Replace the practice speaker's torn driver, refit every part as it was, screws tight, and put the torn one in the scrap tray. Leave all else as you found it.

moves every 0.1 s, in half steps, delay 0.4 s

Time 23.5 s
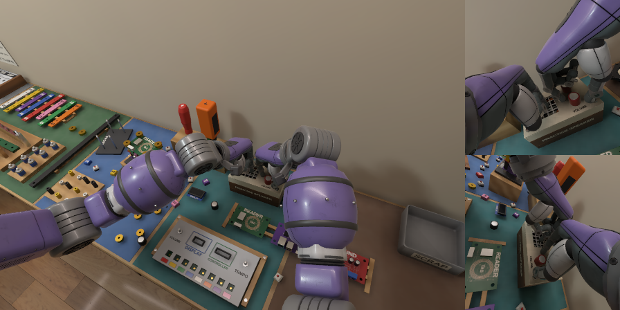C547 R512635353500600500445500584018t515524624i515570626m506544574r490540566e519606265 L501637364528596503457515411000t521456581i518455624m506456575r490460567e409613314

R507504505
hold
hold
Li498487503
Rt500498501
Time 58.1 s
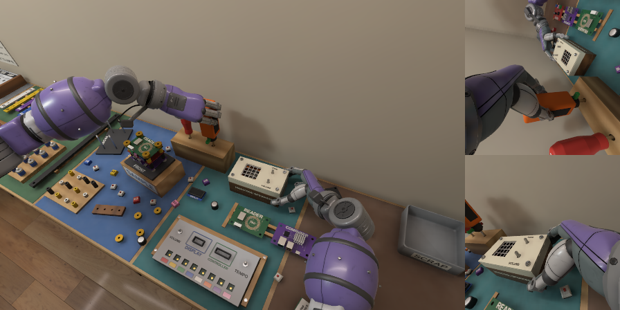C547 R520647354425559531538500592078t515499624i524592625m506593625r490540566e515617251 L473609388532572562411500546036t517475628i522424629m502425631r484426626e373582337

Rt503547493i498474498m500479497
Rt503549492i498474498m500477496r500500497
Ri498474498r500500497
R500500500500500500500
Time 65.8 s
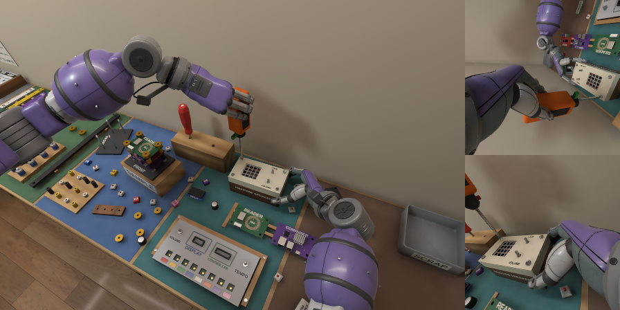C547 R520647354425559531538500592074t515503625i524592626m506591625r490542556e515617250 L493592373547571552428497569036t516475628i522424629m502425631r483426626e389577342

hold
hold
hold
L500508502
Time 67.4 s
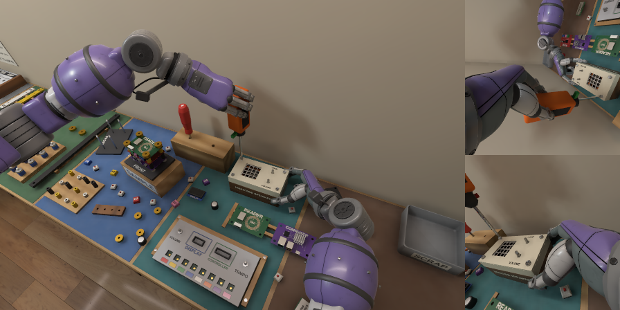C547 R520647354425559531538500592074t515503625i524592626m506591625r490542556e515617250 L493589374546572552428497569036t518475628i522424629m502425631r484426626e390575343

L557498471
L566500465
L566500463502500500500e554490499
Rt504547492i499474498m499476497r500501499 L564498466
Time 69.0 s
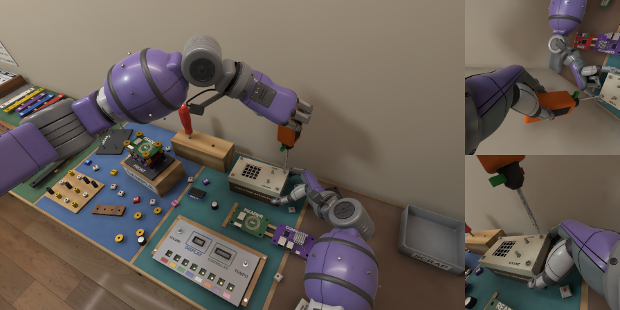C547 R520647354425559531538500592074t515503625i524592626m506591626r490543555e515616250 L522590359545572552427496569036t518475628i522423629m502425631r484426626e415573341

L500508500
L500510498
L500512498
L498514500
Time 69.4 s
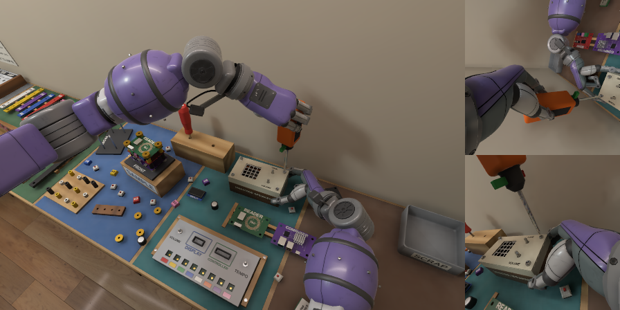C547 R520647354425559531538500592074t515503625i524592626m506591626r490543555e515616250 L522592360545572552427496569036t518475628i522424629m502425631r484426626e414574341

L498518500
hold
hold
hold
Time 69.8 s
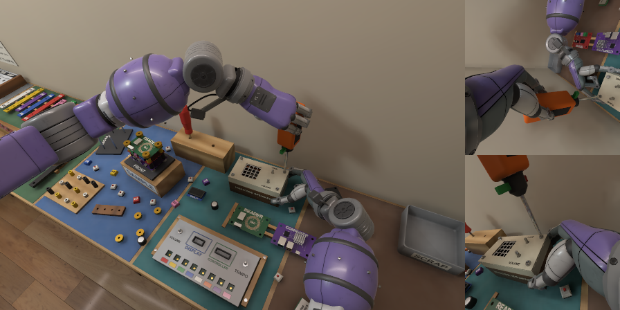C547 R520647354425559531538500592074t515503625i524592626m506591626r490543555e515616250 L522593359546572552427496569036t518475628i522424629m502425631r484426626e414575341

hold
hold
hold
hold
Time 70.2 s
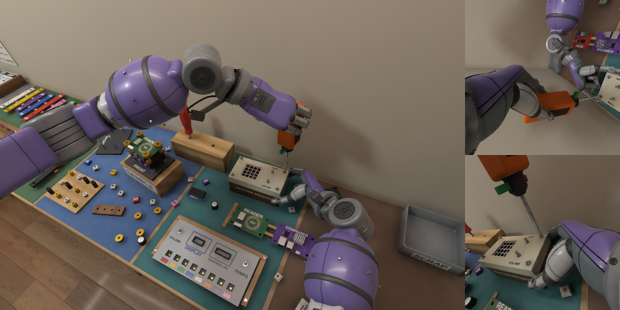C547 R520647354425559531538500592074t515503625i524592626m506591626r490543555e515616250 L522593359547571552428497569036t516475628i522424629m502425631r483426626e414576341

hold
hold
hold
hold
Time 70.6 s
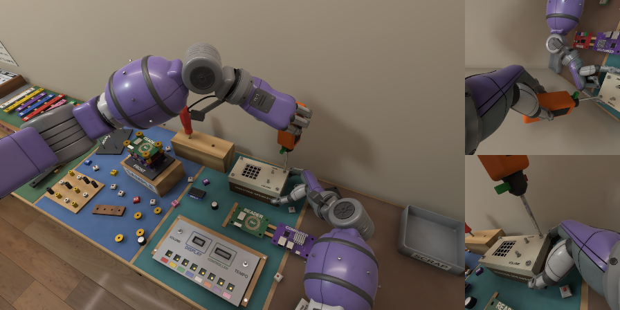C547 R520647354425559531538500592074t515503625i524592626m506591626r490543555e515616250 L522593359547571552428497569036t516475628i522424629m502425631r483426626e414576341

hold
hold
hold
L499518504
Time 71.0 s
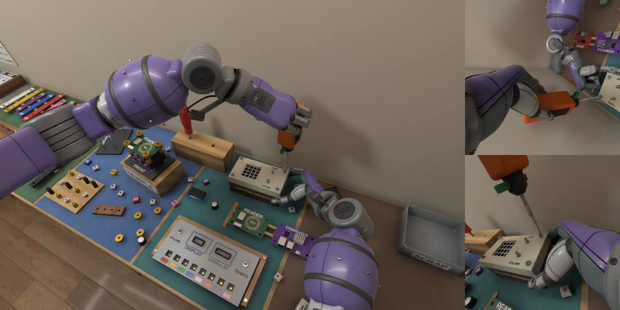C547 R520647354425559531538500592074t515503625i524592626m506591626r490543555e515616250 L522593359547571552428497569036t516475628i522424629m502425631r483426626e414575341

hold
hold
L498518502
hold
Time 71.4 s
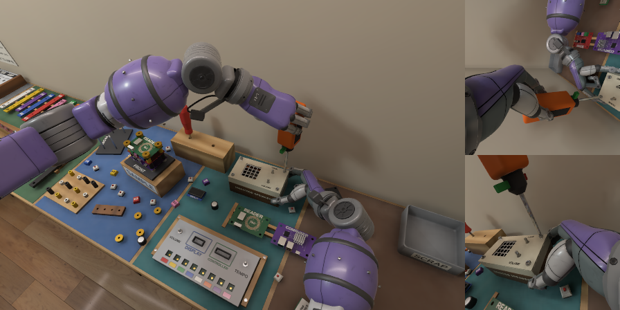C547 R520647354425559531538500592074t515503625i524592626m506591626r490543555e515616250 L522593359547571552428497569036t516475628i522424629m501425631r483426626e414575341

hold
hold
L500518502
hold
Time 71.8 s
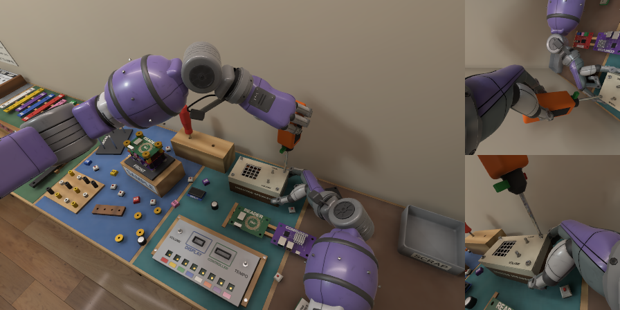C547 R520647354425559531538500592074t515503625i524592626m506591626r490543555e515616250 L522592359547571552428497569036t516475628i522424629m501425631r483426626e414575341

hold
L499518504
hold
hold
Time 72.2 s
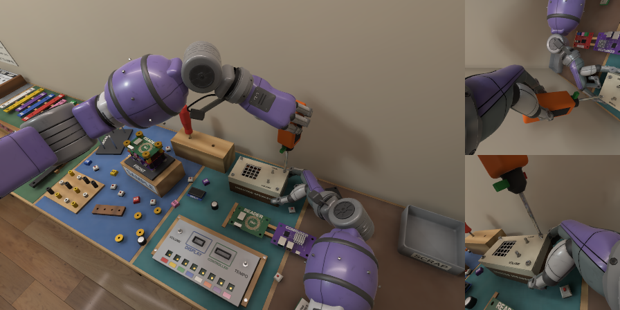C547 R520647354425559531538500592074t515503625i524592626m506591626r490543555e515616250 L522592359547571552428497569036t516475628i522424629m501425631r483426626e414575341

L498518502
hold
L498516502
hold
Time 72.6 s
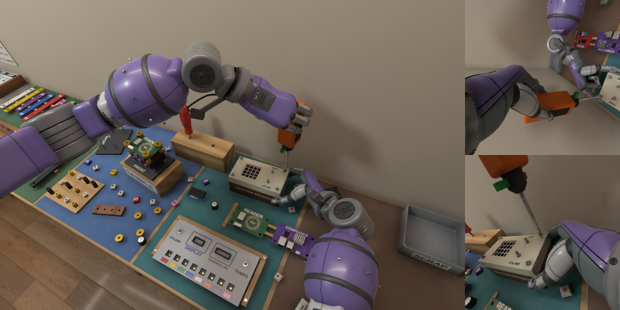C547 R520647354425559531538500592074t515503625i524592626m506591626r490543555e515616250 L522592359547571552428497569036t516475628i522424629m501425631r483426626e414575341

hold
hold
hold
hold
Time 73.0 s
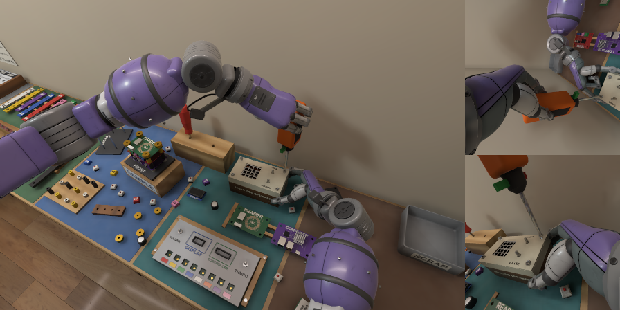C547 R520647354425559531538500592074t515503625i524592626m506591626r490543555e515616250 L522592359547571552428497569036t516475628i522424629m501425631r483426626e414575341

hold
hold
hold
L498508502
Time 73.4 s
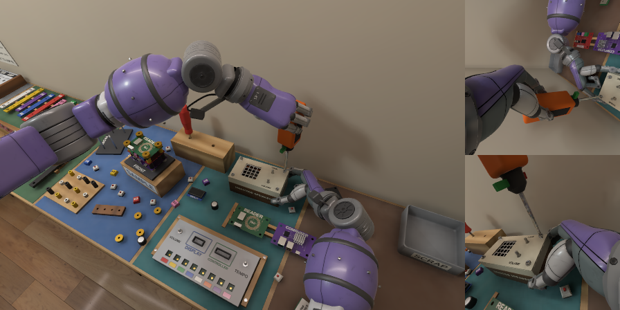C547 R520647354425559531538500592074t515503625i524592626m506591626r490543555e515616250 L522592359547571552428497569036t516475628i522424629m501425631r483426626e414575341

L498502502
L500500502
L500498502
hold
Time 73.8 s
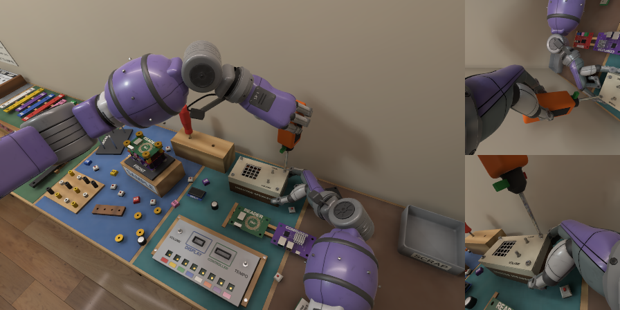C547 R520647354425559531538500592074t515503625i524592626m506591626r490543555e515616250 L522592359546572552428497569036t516475628i522424629m502425631r483426626e414575341

L500496500
L500494500
L500490500
L500482498
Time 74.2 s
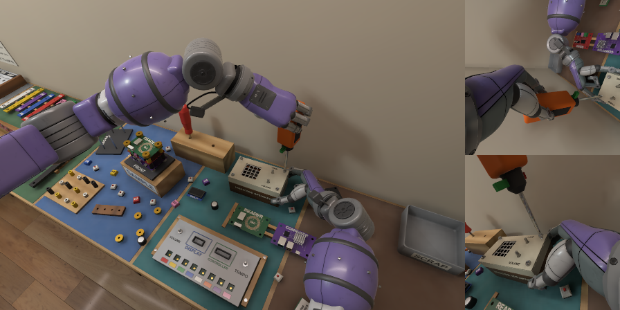C547 R520647354425559531538500592074t515503625i524592626m506591626r490543555e515617250 L522592360546572552427496569036t518475628i522424629m502425631r484426626e414574341

L498474496
L494476487
L487488475
L479496458
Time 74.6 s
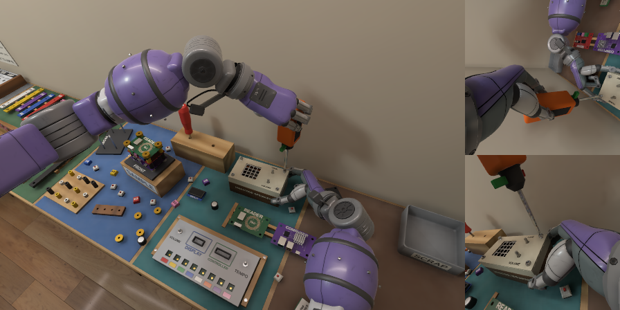C547 R520647354425559531538500592074t515503625i524592626m506591626r490543555e515617250 L522590360545572552427496569036t518475628i522424629m502425631r484426626e415573341

L473500449502500500500
L476502451e474504505
L481506460
L489514477
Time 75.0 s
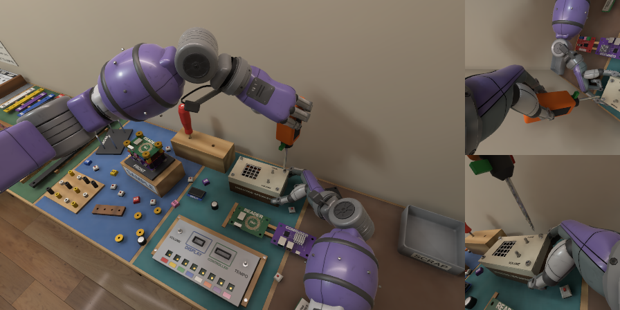C547 R520647354425559531538500592074t515503625i524592626m506591626r490543555e515617250 L519587354545572552427496569036t518475628i522424629m502425631r484426626e412573342

L497522490
L500518498
hold
hold
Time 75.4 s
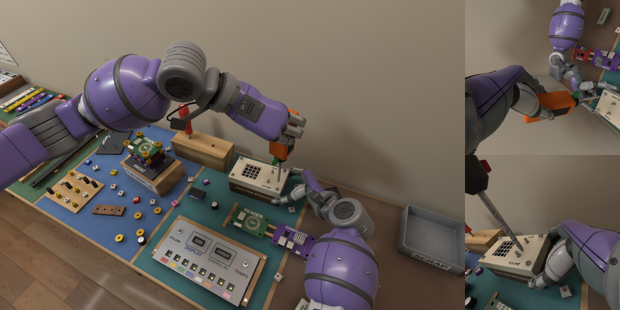C547 R520647354425559531538500592074t515503625i524592626m506591626r490543555e515617250 L515588346546571553427495569036t518475628i522424629m502425631r484426626e408575342

hold
L500502500
L500506498
L498508498
L498506500
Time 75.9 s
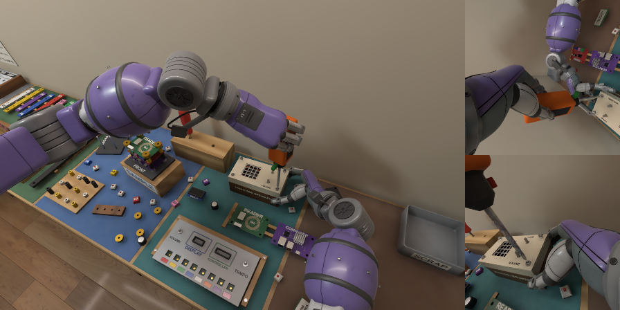C547 R520647354425559531538500592074t515503625i524592626m506591626r490543555e515617250 L515591346546572553427496569036t518475628i522424629m502425631r484426626e408576342

L500508500
L500510498
L500514498
L500518500500500502500
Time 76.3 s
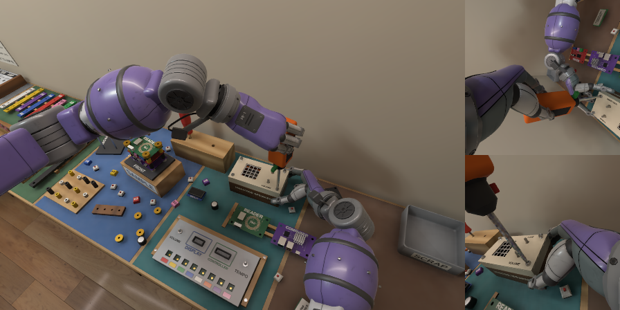C547 R520647354425559531538500592074t515503625i524592626m506591626r490543555e515617250 L515592346546572553427496569036t518475628i522424629m502425631r484426626e407577342

L500518502
L498518502
hold
hold
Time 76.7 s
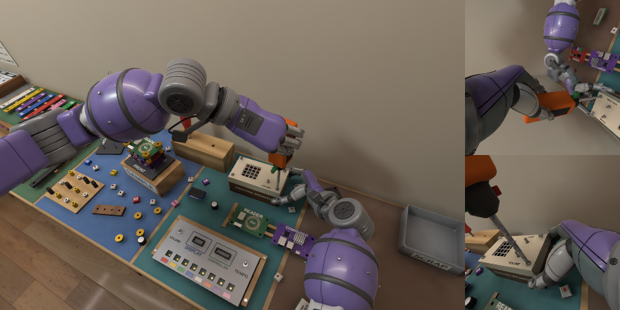C547 R520647354425559531538500592074t515503625i524592626m506591626r490543555e515617250 L515593345546571553428496569036t517475628i522424629m502425631r484426626e407578341

hold
hold
hold
hold
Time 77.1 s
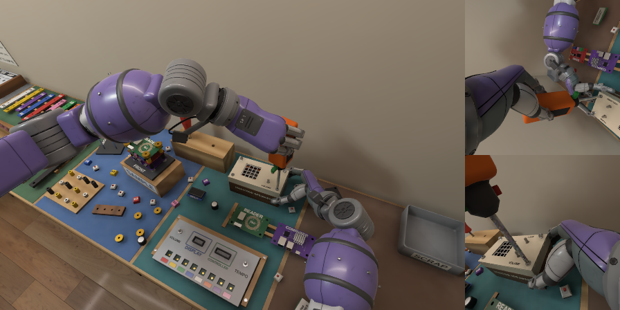C547 R520647354425559531538500592074t515503625i524592626m506591626r490543555e515617250 L515593345547571553428496569036t516475628i522424629m501425631r483426626e407578341

hold
hold
L498518502
hold
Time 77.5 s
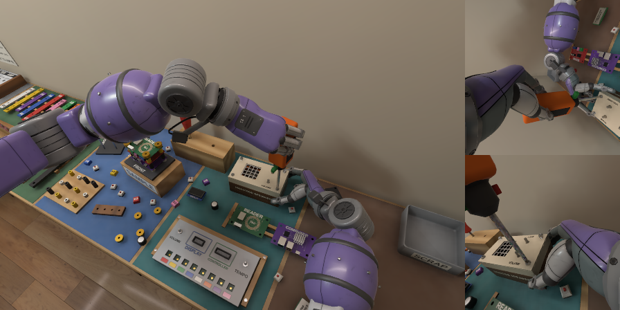C547 R520647354425559531538500592074t515503625i524592626m506591626r490543555e515617250 L515593345547570553428496569036t516475628i522424629m501425631r483426626e407578341

hold
hold
Ri498474498m500476496 L499518504
hold
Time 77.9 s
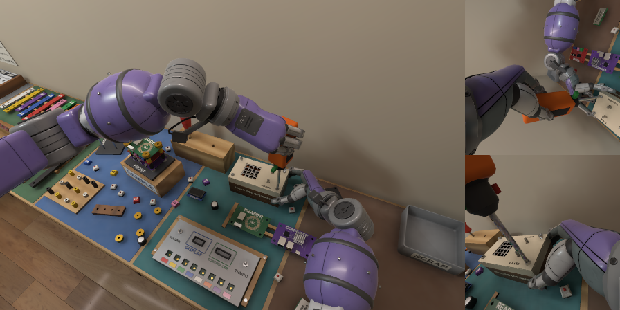C547 R520647354425559531538500592074t515503625i524592626m506591626r490543555e515617250 L515593345547570553428496569036t516475628i522424629m501425631r483426626e407578341

hold
L498518502
hold
hold
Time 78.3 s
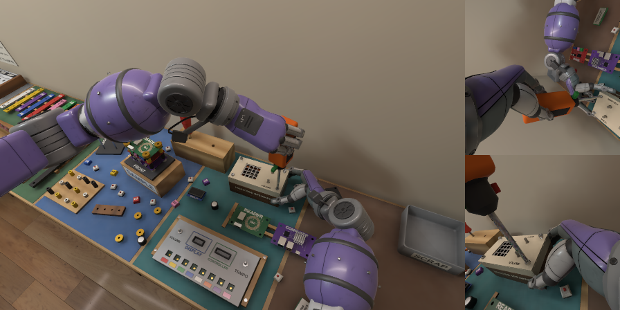C547 R520647354425559531538500592074t515503625i524592626m506591626r490543555e515617250 L515592345547570553428496569036t516475628i522424629m501425631r483426626e407578341

hold
hold
L501518504
hold
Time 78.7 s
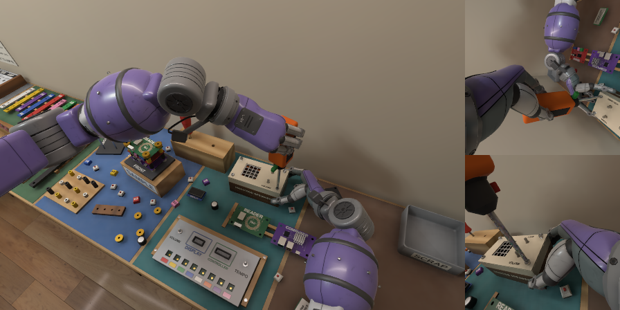C547 R520647354425559531538500592074t515503625i524592626m506591626r490543555e515617250 L515592345547570553428496569036t516475628i522424629m501425631r483426626e407578341

L498518502
hold
hold
hold
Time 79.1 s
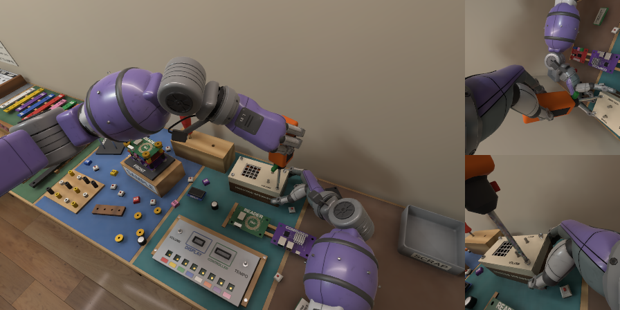C547 R520647354425559531538500592074t515503625i524592626m506591626r490543555e515617250 L515592345547571553428496569036t516475628i522424629m501425631r483426626e407577341

hold
L498516502
hold
hold
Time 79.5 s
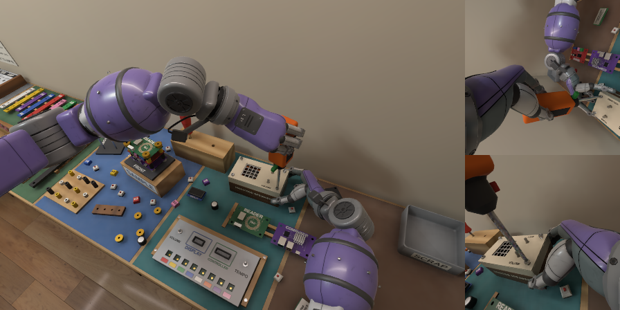C547 R520647354425559531538500592074t515503625i524592626m506591626r490543555e515617250 L515592345547571553428496569036t516475628i522424629m501425631r483426626e407577341

hold
hold
hold
hold
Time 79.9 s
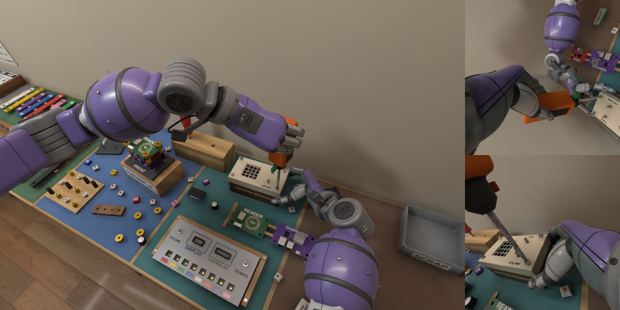C547 R520647354425559531538500592074t515503625i524592626m506591626r490543555e515617250 L515592345547571553428496569036t516475628i522424629m501425631r483426626e407577342

hold
hold
hold
L500508502
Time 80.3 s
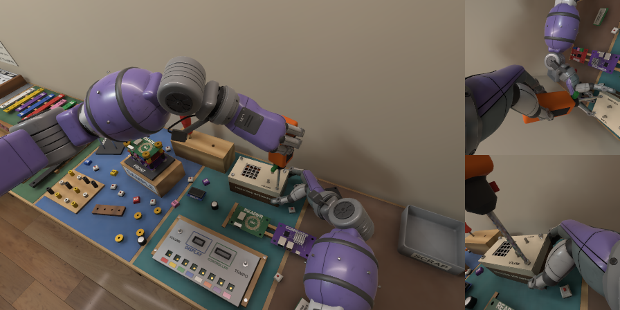C547 R520647354425559531538500592074t515503625i524592626m506591626r490543555e515617250 L515592345547571553428496569036t516475628i522424629m501425631r483426626e407577342

L500500502
L501500504
L500500502
L498498500
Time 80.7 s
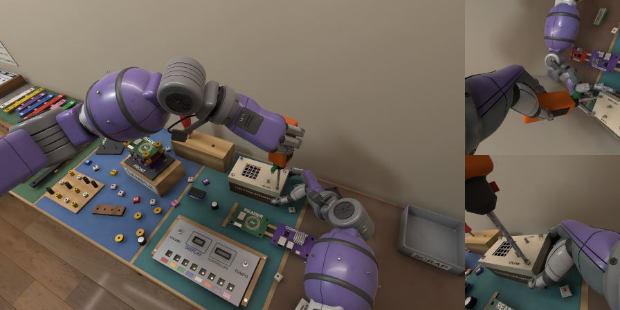C547 R520647354425559531538500592074t515503625i524592626m506591626r490543555e515617250 L515592345546571553428496569036t516475628i522424629m501425631r483426626e407577342

L498496500
L500496500
hold
L500494498
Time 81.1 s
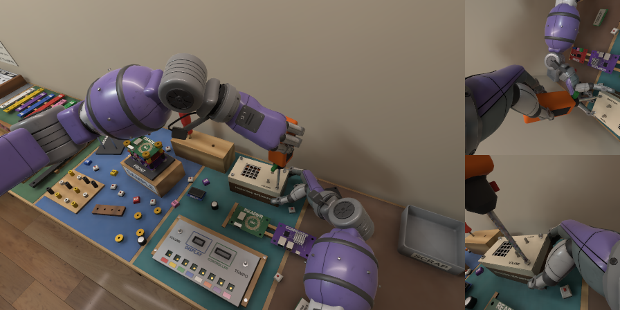C547 R520647354425559531538500592074t515503625i524592626m506591626r490543555e515617250 L515592346545572553428495569036t518475628i522424629m502425631r484426626e407577342

L500492500
L500484500
L498476500
L490478503
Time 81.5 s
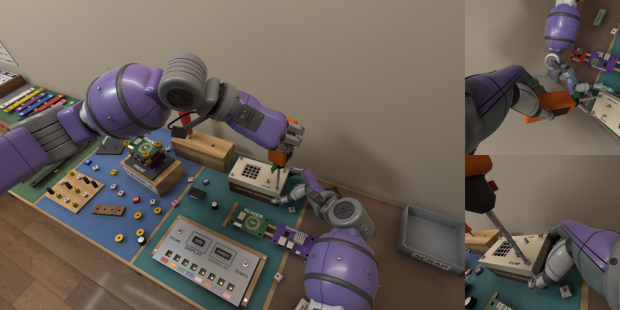C547 R520647354425559531538500592074t515503625i524592626m506591626r490543555e515617250 L515591346545572553427495569036t518475628i522424629m502425631r484427626e408576342

L479486509
L460494519
L443498527
L434500533
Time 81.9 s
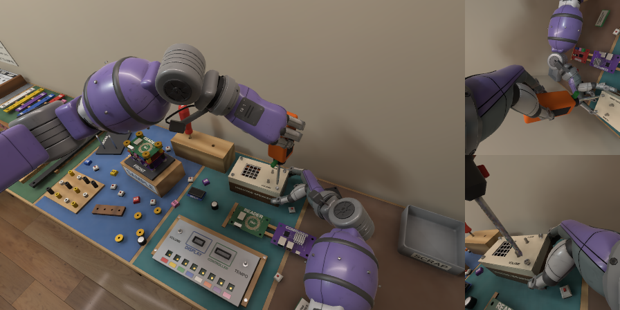C547 R520647354425559531538500592074t515503625i524592626m506591626r490543555e515617250 L514587346545572553428495569036t518475628i522424629m502425631r484427626e407574343

L432500535
L436500532
L436502532
L447502527
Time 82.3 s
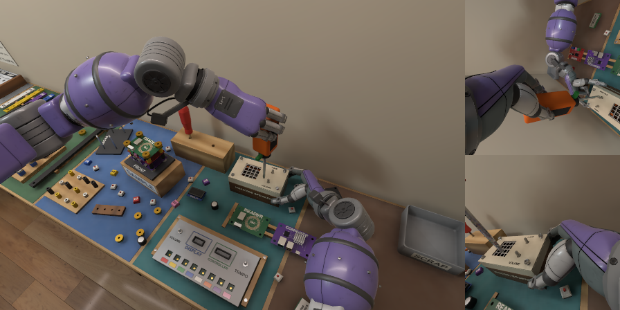C547 R520647354425559531538500592074t515503625i524592626m506591626r490543555e515617250 L503586351545572553428495569036t518475628i522423629m502425631r484427626e397574343

L460506519
L479514511
L492520503
L498514500
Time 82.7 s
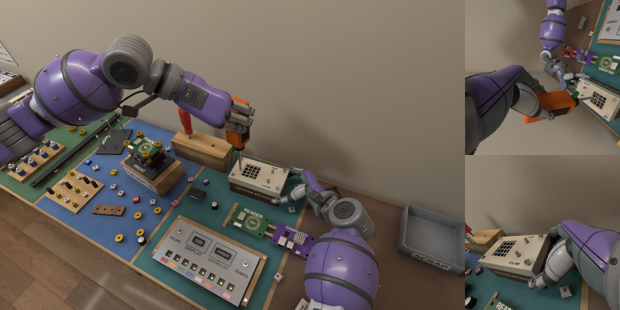C547 R520647354425559531538500592074t515503625i524592626m506591626r490543555e515617250 L489587358545572553428495569036t518475628i522424629m502425631r484427626e384575342

hold
hold
hold
L500504498
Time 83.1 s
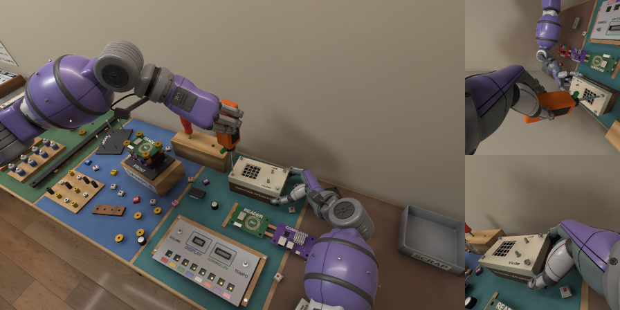C547 R520647354425559531538500592074t515503625i524592626m506591626r490543555e515617250 L487590360546572553428495569036t518475628i522423629m502425631r484427626e380576341

L500506498
L500508498
L500508498
L500510498
L500510500
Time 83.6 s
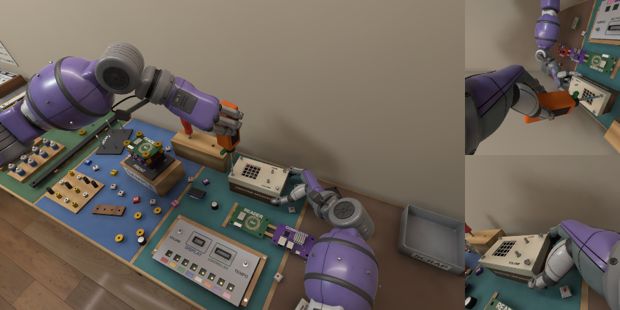C547 R520647354425559531538500592074t515503625i524592626m506591626r490543555e515617250 L487591360545572553428495569036t518475628i522423629m502425631r484427626e380576341

L500514500
L500518500
L498518500
hold
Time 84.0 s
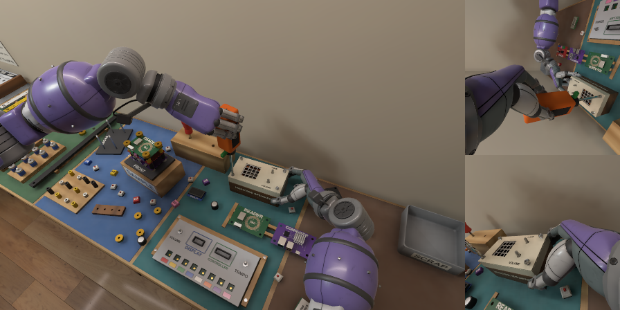C547 R520647354425559531538500592074t515503625i524592626m506591626r490543555e515617250 L487593359546571553428495569036t518475628i522424629m502425631r484426626e380577340

hold
hold
hold
hold
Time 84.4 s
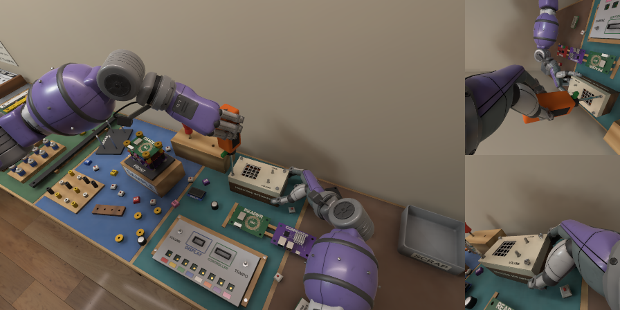C547 R520647354425559531538500592074t515503625i524592625m506591626r490543555e515617250 L487593359546571554427496569036t516475628i522424629m502425631r483426626e380578340

hold
hold
hold
hold
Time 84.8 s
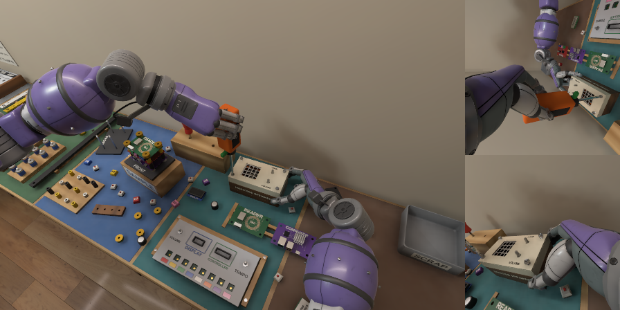C547 R520647354425559531538500592074t515503625i524592625m506591626r490543555e515617250 L487593359547570554428496569036t516475628i522424629m502425631r483426626e380578340

hold
hold
L498518502
hold
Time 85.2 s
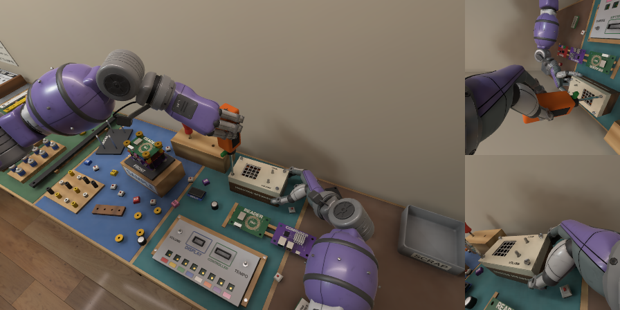C547 R520647354425559531538500592074t515503625i524592625m506591626r490543555e515617250 L487593359547570554428496569036t516475628i522424629m501425631r483426626e380578340

hold
hold
L500518502
hold
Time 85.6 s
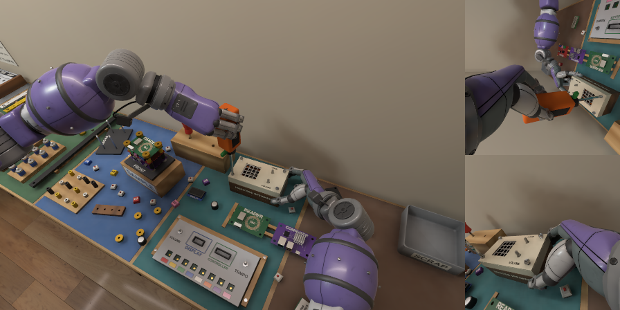C547 R520647354425559531538500592074t515503625i524592625m506591626r490543555e515617250 L487592359547570554428496569036t516475628i522424629m501425631r483426626e380578340

hold
hold
L498518502
hold
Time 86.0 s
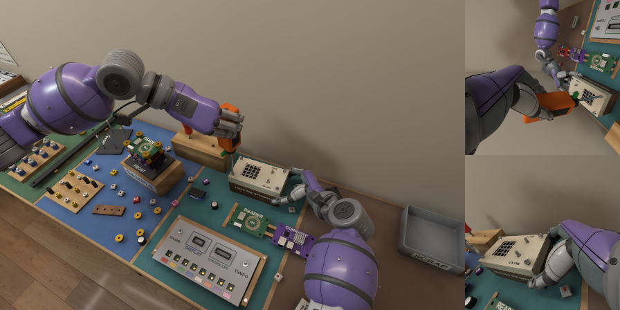C547 R520647354425559531538500592074t515503625i524592625m506591626r490543555e515617250 L487592359547570554428496569036t516475628i522424629m501425631r483426626e380578340

hold
hold
hold
hold
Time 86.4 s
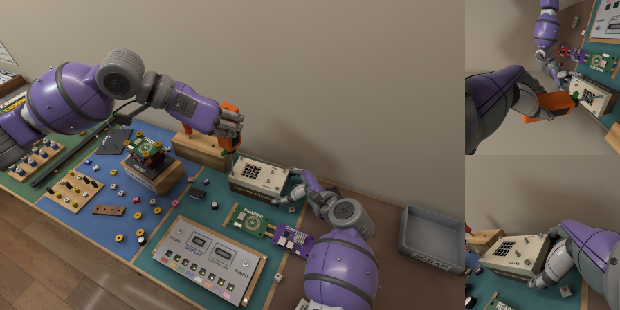C547 R520647354425559531538500592074t515503625i524592625m506591626r490543555e515617250 L487592359547570554428496569036t516475628i522424629m501425631r483426626e380577340

L498516502
hold
hold
hold
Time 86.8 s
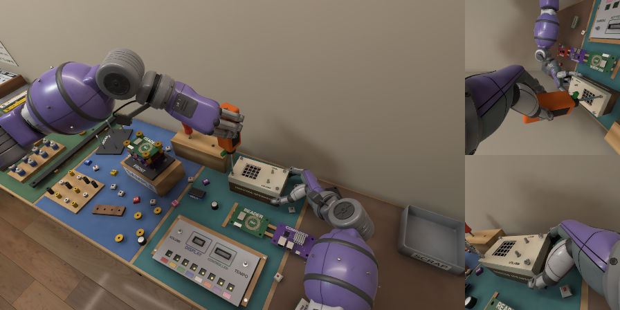C547 R520647354425559531538500592074t515503625i524592625m506591626r490543555e515617250 L487592359547570553428496569036t516475628i522424629m501425631r483426626e380577340

hold
hold
hold
hold
